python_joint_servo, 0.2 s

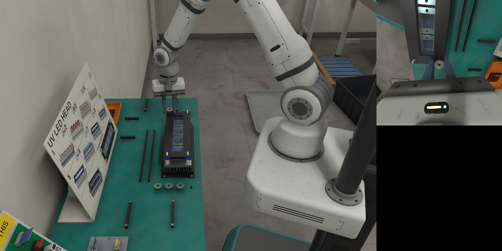R joints 12 34 117 0 30 47, 518 -101 897, 0 0 -100, 86 51 0, 24. Torso joints 541. Base. Camera 86 811 1600, 29 -74 -61, -93 -36 -1
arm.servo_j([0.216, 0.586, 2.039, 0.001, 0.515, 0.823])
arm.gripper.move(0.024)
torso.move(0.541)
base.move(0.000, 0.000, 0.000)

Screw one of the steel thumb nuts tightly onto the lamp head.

arm.servo_j([0.217, 0.587, 2.038, 0.005, 0.520, 1.350])
arm.gripper.move(0.000)
